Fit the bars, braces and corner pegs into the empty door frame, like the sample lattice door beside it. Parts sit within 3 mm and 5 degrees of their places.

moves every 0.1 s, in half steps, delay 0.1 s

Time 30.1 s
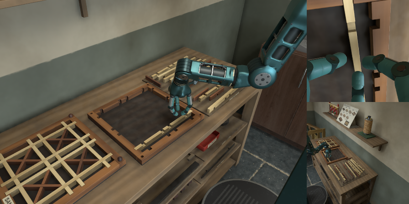C536 R529664457501599488507488401023t500473652i514508652m486508652e594603433

R556494562497556503500
R556494562497556503500
R554496562498556505500
R554498564498556505500
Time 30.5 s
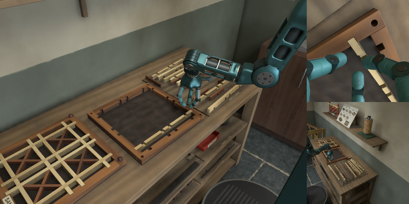C536 R540663470492599487467485407023t500473652i514508652m486508652e599604435

R554498562498556505500
R554498562500556504500
R556498562500558504500
R556500562500558506500
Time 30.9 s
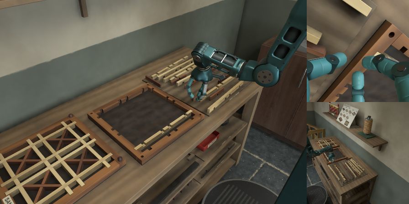C536 R551663484483598490434481428023t500473652i514508652m486508652e603604438

R554500562502556506500
R553500560502556506500
R553502560502556506500
R553504560504556505500
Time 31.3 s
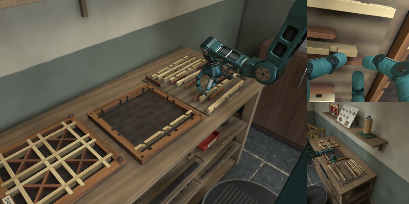C536 R563662497476597499411477461023t500473652i514508652m486508652e604604441

R553504560504556505500
R554502562504556505500
R553504560503558503500
R553506560505558502500
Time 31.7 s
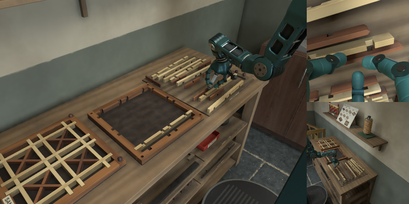C536 R574663510474596512404474499023t500473652i514508652m486508652e605603446

R551508561505556502500
R551508561506556504500
R550508559507556501500
R545510553507548501500
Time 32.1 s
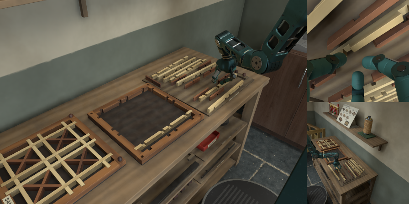C536 R585665523479595525412471537023t500473652i514508652m486508652e605601454

R537510543504540500500
R527510530503530501500
R517508521502520499500
R509504511502510499500
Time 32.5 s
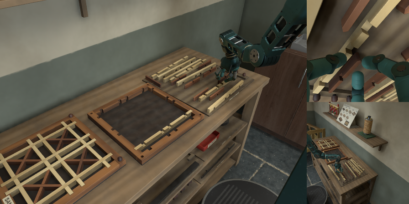C536 R593667533487593533427468560023t500473652i514508652m486508652e606598461

hold
hold
hold
R503512503
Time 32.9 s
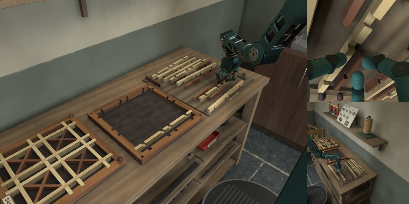C536 R595667534489593535430468563023t500473652i514508652m486508652e606598463

R509524507
R509530507
R503530503
R500524500
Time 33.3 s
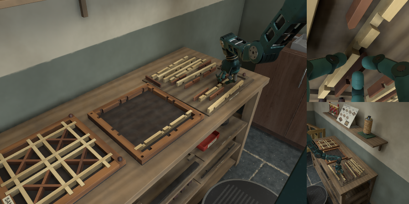C536 R596672535489593535429468563023t500473652i514508652m486508652e606597464

R499516498
hold
hold
R500500500
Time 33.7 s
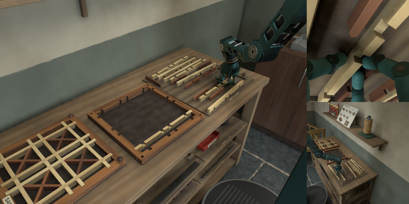C536 R596675535489593535429468563023t500473652i514508652m486508652e606596465

hold
Rt500502500i498499500m502499500
Rt500507500m503498500
Rt500511500
Rt500511500
Rt500502498i494497497m506497497
